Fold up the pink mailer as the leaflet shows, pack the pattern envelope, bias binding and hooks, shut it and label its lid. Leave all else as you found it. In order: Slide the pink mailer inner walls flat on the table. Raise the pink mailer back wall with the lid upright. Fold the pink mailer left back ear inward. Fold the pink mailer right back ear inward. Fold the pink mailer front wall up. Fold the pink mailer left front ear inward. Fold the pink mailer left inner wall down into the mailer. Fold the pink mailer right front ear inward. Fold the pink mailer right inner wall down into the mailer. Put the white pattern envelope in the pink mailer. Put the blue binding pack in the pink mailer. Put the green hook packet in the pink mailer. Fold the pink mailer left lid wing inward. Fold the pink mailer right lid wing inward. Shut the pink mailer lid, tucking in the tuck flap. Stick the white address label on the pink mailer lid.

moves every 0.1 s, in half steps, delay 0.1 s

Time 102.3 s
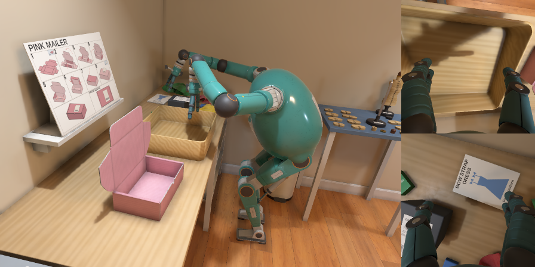C526 R461630695464593488479504598126t500424645i512574647m488574647e550595727 L504618552498599488483488402126t500575645i512426647m488426647e537587496

R505486520520430483500
R507502519520430483500
R507520519520430483500
R505532522522430483500
R505540522522430483500
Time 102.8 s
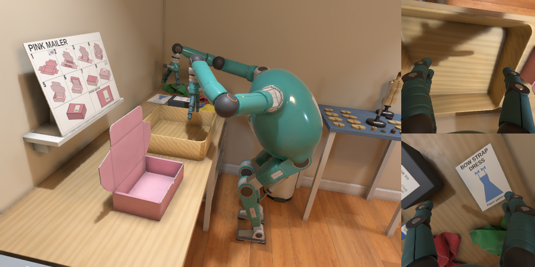C526 R463628701487599489424497565126t500424645i512574647m488574647e543589717 L504618552498599488483488402126t500575645i512426647m488426647e537587496

R507540519520434483500e481498464
R506526513513458488500
hold
hold
hold
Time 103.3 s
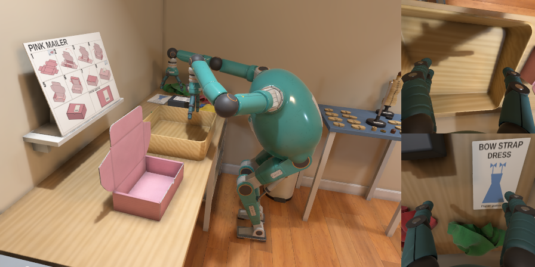C526 R464636705501600500403501525126t500424645i512574647m488574647e538589709 L504618552498599488483488402126t500575645i512426647m488426647e537587496

B501498502
B502493507
B505486514
B508478521
B510472527
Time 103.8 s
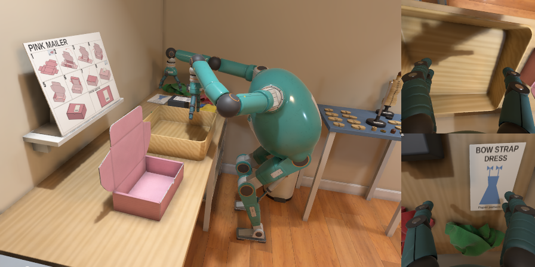C526 R461635704500600500403500523126t500424645i512574647m488574647e536589710 L506618552498599488486488402126t500575645i512426647m488426647e539587497

R498502502 B511469530
B511468531
B511469531
B510472528
B508477523
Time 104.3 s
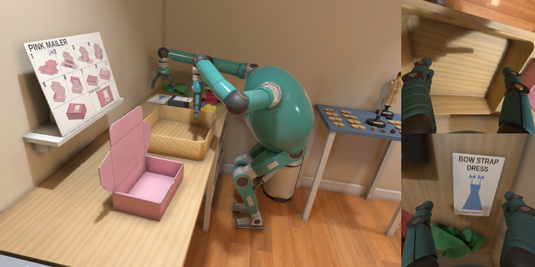C526 R448636703500600500401500512126t500424645i512574647m488574647e522589717 L509618557500599488497488401126t500575645i512426647m488426647e548587505

B506483517
B503490510
hold
hold
hold
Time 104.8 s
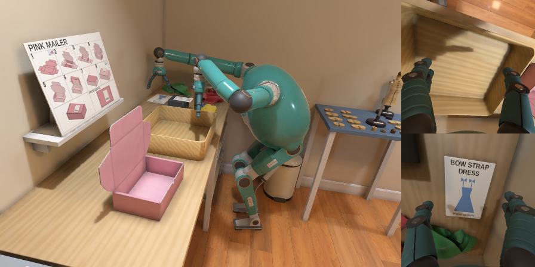C526 R443636702500600500400500508126t500424645i512574647m488574647e515589719 L511618559500599488501488401126t500575645i512426647m488426647e553587510

hold
hold
hold
hold
R502532500500516500500
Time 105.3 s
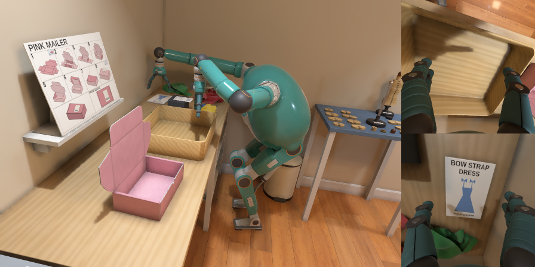C526 R443636702500600500400500508126t500424645i512574647m488574647e515589719 L511618558500599488501488401126t500575645i512426647m488426647e553587509

R502564500500528500500
R502580502500526500500
R500574500500516502500
R500558500500508502500
R500538500
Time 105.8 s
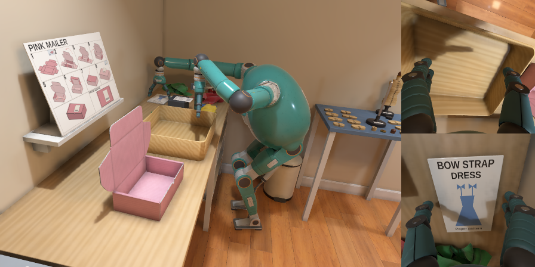C526 R444650702500600500403500524126t500424645i512574647m488574647e516597722 L511618558500599488501488401126t500575645i512426647m488426647e553587509

R500518500
hold
hold
Rt500505500i500496500m500496499
Rt500506500i500495500
Ri500495500m500496500
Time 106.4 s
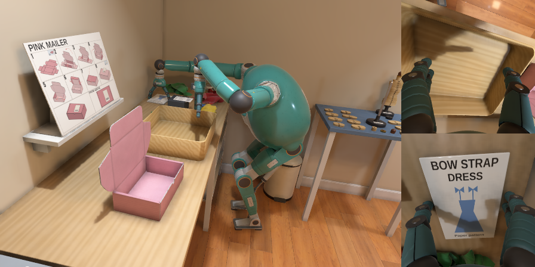C526 R444655702500600500403500526126t500425645i512573647m488573647e516600723 L511618558500599488501488401126t500575645i512426647m488426647e553587509

Rt500506500i500495500m500495500
R500502500t500506501i500495500m500494500
Rt500500501i500499500m500497500
Rt500505503i500496502m500497502
Rt500511504i500492503m500493503
Rt500516504i500489503m500490503
Rt500514503
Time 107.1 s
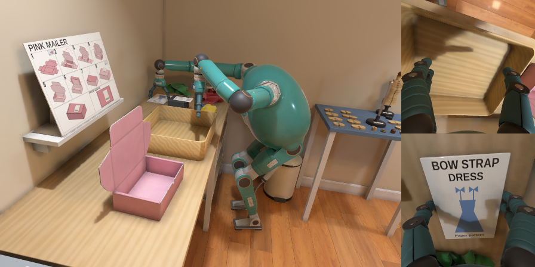C526 R444655702500600500403500526121t500430646i512568647m488568647e516600723 L511618558500599488501488401126t500575645i512426647m488426647e553587509

R498502500t500514503m500490502 L498500498
R498492500i500489502m500489502 L486500491500502500500e502494500
R500476500 L475500483e504486500
R500444500 L469500478500502500500e506480500
R502416494498500500500 L469500476500504500500e506480500
R517402473490498501500 L469498476e502484502
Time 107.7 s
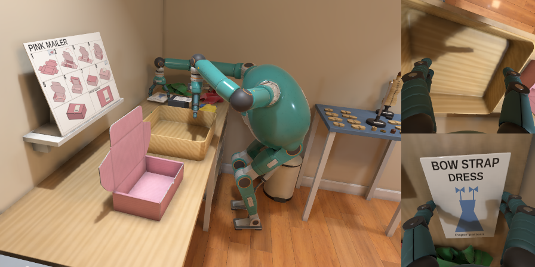C526 R444650702500600500403500526120t500430646i512567647m488567647e516597722 L506618555501599488500488401126t500575645i512426647m488426647e553584509

R535400448480496503500 L469498476500502502500e500490502
R546420426476496503500 L469500476500504502500e496496504
R549436408474494505500e513488527 L469500476e496494506
R549456394474494505500e507498518 L469500478e494490506
R550466388474496503500e504506508 L467500478500504500500e492494506
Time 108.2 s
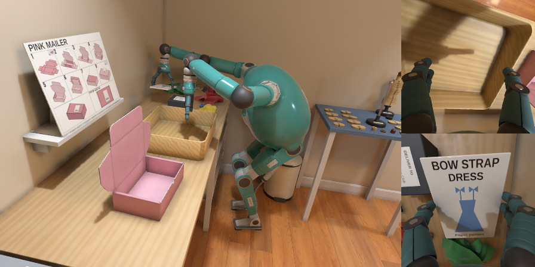C526 R453627686497599483402501522120t500430646i512567647m488567647e518590729 L498618549500599488497488401126t500575645i512426647m488426647e553582510

R550474384474496503500e498512498 L467500478
R550476384474494503500e494512492 L471500478498504502500
R550476384474494503500 L483500485498502502500
R548474386474494503500
R548472386474494505500
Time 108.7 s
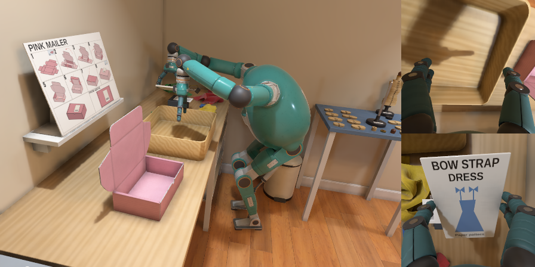C526 R466619656495592461402502517120t500430646i512567647m488567647e518592728 L491618544500599488494488401126t500575645i512426647m488426647e551582511

R550474386474496505500
R550474384474496505500
R548474386476494503500e488508461
R548474386476494503500
R550474386474494505500
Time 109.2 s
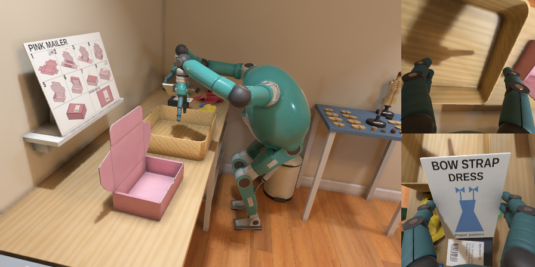C526 R478612628494582442401502513120t500430646i512567647m488567647e515596719 L490618544499599488494488401126t500575645i512426647m488426647e551581511

R550476384474494505500
R548474386474496505500
R548474386474496505500
R547476394476496505500
R531486434484496503500
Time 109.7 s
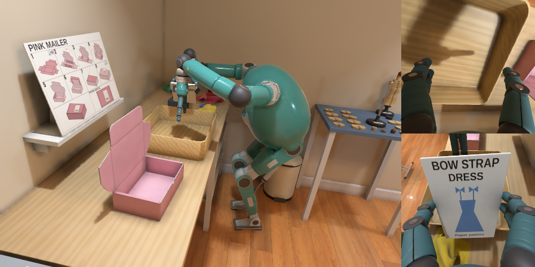C526 R493604594495564424400501507120t500430646i512567647m488567647e512599704 L490618544499599488494488401126t500575645i512426647m488426647e551581511

R511494477e499496486
hold
hold
hold
hold
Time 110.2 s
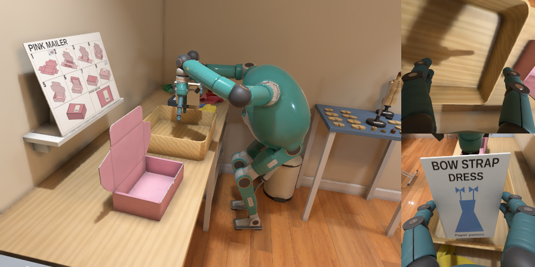C526 R497602585495559419400500506120t500430646i512567647m488567647e511600699 L490618544499599488494488401126t500575645i512426647m488426647e551581511

hold
hold
L500500498
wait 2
Rt500512503i500489503m500489503
hold
B500502500
B500505499
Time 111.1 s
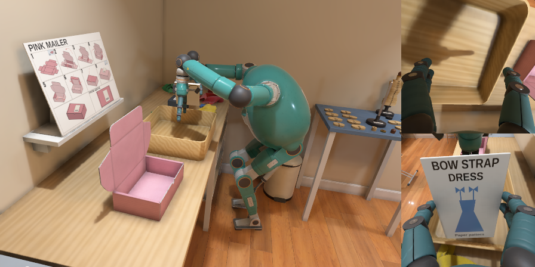C526 R497602585495559419400500506120t500430646i512567647m488567647e511600699 L490618543499599488494488401126t500575645i512426647m488426647e551581511

B499507499
B499509498
R500500500 B499512498
B499514498
B499516498
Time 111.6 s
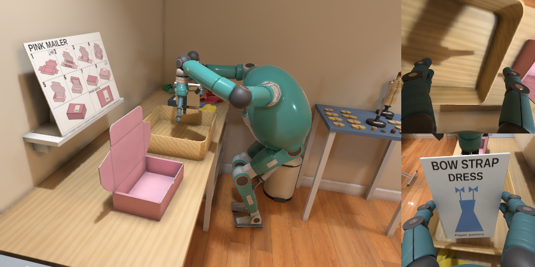C526 R497602582495558419400500506120t500430646i512567647m488567647e512600696 L490618540499599488494488401126t500575645i512426647m488426647e551581508

B499518497
B499520496
B498522496
L500500500 B498524496
B498526496
